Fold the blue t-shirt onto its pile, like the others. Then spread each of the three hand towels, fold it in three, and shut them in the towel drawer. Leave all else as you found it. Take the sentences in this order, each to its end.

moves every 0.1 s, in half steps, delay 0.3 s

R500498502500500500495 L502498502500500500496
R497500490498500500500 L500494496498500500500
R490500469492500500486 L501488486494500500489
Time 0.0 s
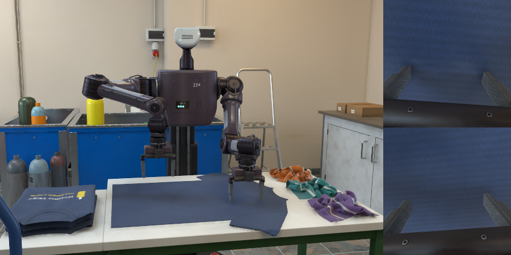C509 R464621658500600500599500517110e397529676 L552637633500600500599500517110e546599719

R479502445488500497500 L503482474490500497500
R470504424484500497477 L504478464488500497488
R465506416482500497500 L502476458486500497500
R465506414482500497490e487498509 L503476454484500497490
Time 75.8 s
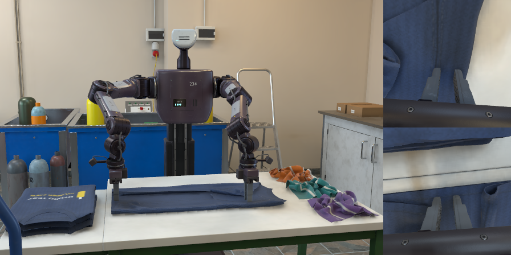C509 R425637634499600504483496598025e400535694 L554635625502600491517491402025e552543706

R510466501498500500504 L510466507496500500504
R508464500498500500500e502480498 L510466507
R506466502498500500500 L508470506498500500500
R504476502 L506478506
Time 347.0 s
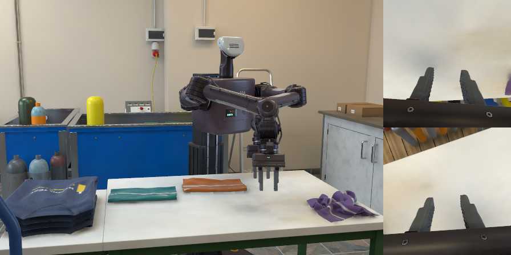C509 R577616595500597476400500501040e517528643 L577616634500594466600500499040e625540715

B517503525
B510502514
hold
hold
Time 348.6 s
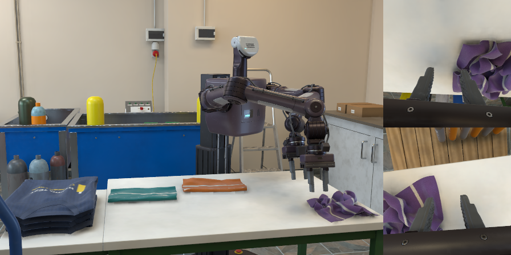C509 R611616593504597476401500487040e542529634 L604616632505594466599499513040e639541718

R532538497 L528536503501498498500
R532536497501498498497 L530536503501498498496
R534536498501498498497 L528536503
R530536497 L528532503503500500500
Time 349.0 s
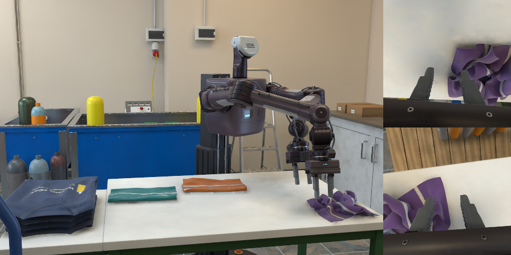C509 R617623592503597478401501487040e550535636 L610623631505595468599499513037e640544718

R523526500500500500497 L520524503
R514514501 L512514501
R505504504500500500500 L505506504
L502500504
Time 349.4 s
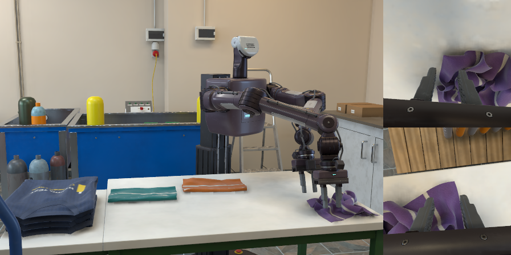C509 R624632591504598479401501486037e560541641 L616631631506595470599498514033e641548718

hold
R498498503
hold
hold
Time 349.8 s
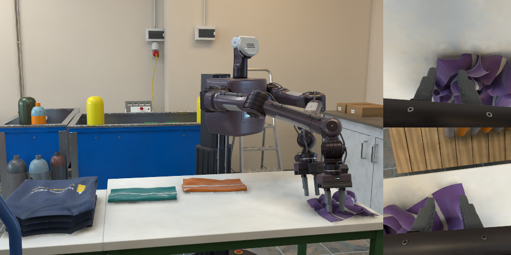C509 R626633591504598479401501486037e561542642 L617632631506595470599498513033e641549719

hold
L499496504
R496496505
hold
R496498505
hold
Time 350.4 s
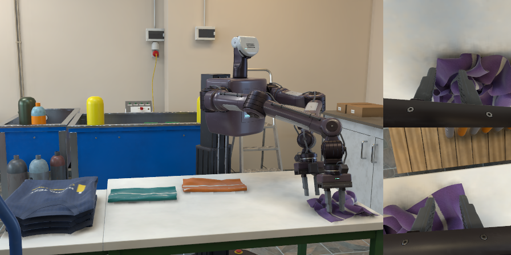C509 R626633591504598479401501486037e561542642 L617632631506595470599498513033e641548719

hold
R499502504 L502502504
R501506506 L505508506500498500497
R503512510503500500500 L507514508502498501500
R503516510 L508518506503500500500
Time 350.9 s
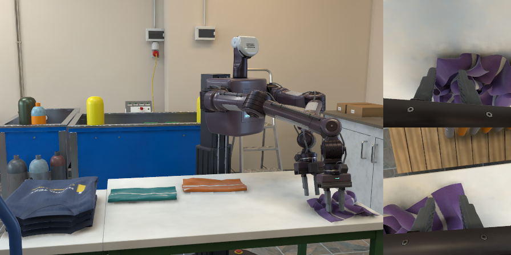C509 R625633591504598479401501486037e561542642 L617632631506595470599498513033e641549719

R502516507 L505518504
R498516506502500501500 L503518500
R496514505 L505516496
R499512504 L505516494
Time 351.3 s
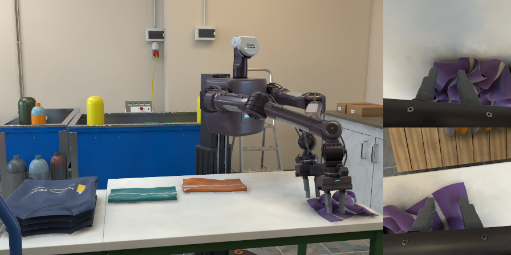C509 R626636592504598481401501486037e563545643 L619636632506596471599498514030e641551719

R499510504 L502512494
R496504505 L500506497
hold
hold
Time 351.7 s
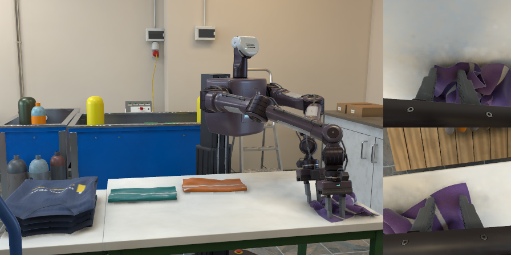C509 R627640592503598482401501486037e565548645 L619639630506596471599498514030e639552718

R496504505500500500496 L502504501500500500497
hold
R498504503
hold
hold
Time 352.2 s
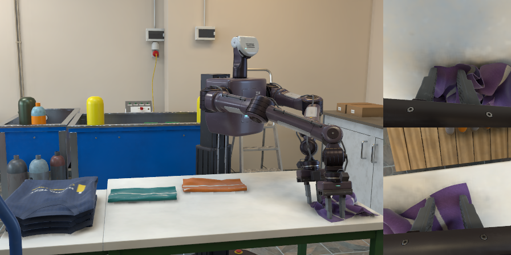C509 R627640592503598481401501486037e565548645 L619639630506596471599498514030e638553717

hold
R499504504500500500496 L503504502500500500497
L503504502500500500497
R502504507500500497495 L505504504501500498496
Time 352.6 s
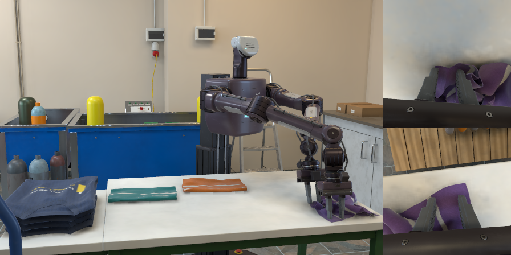C509 R627640592503598481401501486033e565548645 L619639630506596471599498514027e638553717

R504502505 L508504503
R504504505500500500496 L508504503500500497491
R504504505 L509504504
R505504506501500498495 L508504506500500500497
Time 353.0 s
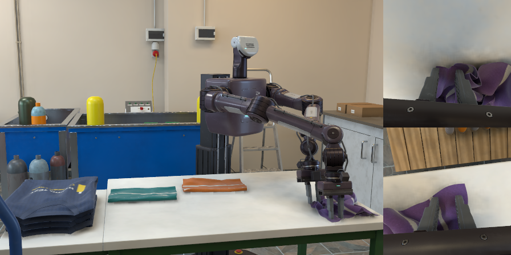C509 R627640592504598481401501486025e565548645 L620639630506596471599498514024e638553717

hold
R501502506500500500496 L505504504501498498497
R502504507 L506504505
R504504505501500498497 L508504503500500497497
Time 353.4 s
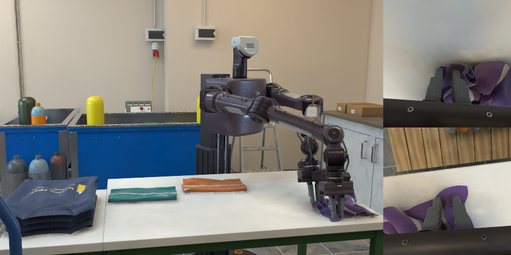C509 R628640592504598481401502486016e567549646 L621639630506596471599498513013e639553718

R502502507 L509504504
R502502507500500497497 L506504505500500497497
R502504507 L506504505
R501504506 L505504504501500498500
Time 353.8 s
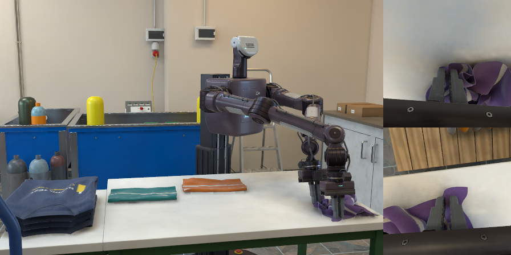C509 R629640592504598482401502487009e568550647 L621639630507595471599497514007e639552718

hold
L505504504501500498500
hold
L502504504
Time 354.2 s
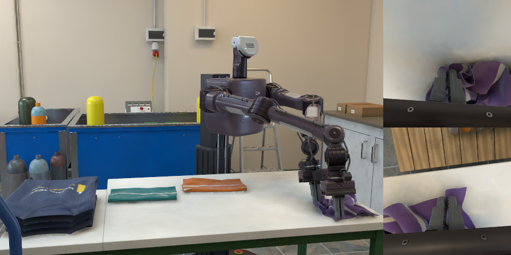C509 R630640592505598481401503487005e568549647 L622639630508595471599496514004e639552718

hold
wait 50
R496502505 L502502504e495496496
R495496506 L501496506
R492490507 L498490506
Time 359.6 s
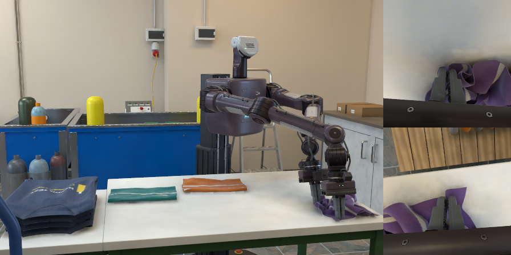C509 R630640592505598481401503487005e568549647 L622639630509595471599495514004e638552717

R492484507 L496482505
R492476507 L494476508
R490474507 L494476508
R491480508 L495482506
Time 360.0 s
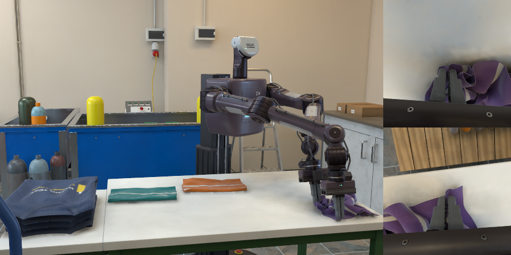C509 R630639592505598482401503486003e566547645 L622638630509596472599495514004e639550718

R494486505 L496488505
L499492504
R496496505
hold
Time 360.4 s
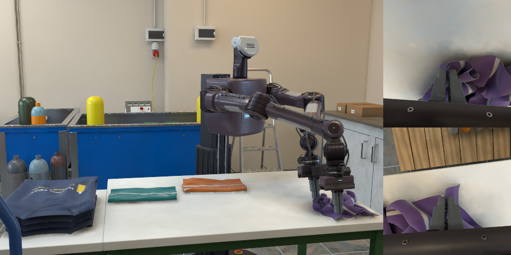C509 R629634593506598481401503486003e564544643 L621634631509596472599495514004e640549718

hold
hold
hold
R495482506501502498500 L503482510501502498500
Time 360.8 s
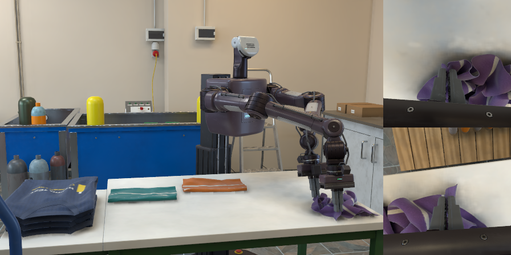C509 R629634593506598482401503486003e563544643 L621634631509596472599495514004e640548718

R494462508504504498500 L508462516502506497500
R493442510506508495500 L512442524502508497500
R494432515508512493500 L515434529505510496500
R494426515508512493500 L519430532505512496500e518456513
R494428518509512494500 L521430531506512495500e517454518
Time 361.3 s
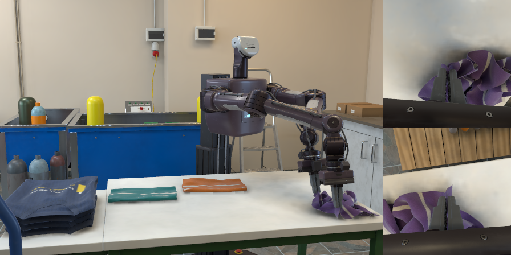C509 R628627593507598484401506490003e560540641 L622626634509596472599493510004e643544720

R494430518506514492500 L525430534506514492500e511440518
R496434519504516488500 L526430532505516486500e503426520
R497432520503516482500 L527430533504516481500e496418522
R498432523501518478500 L531432536504518478500e489418522
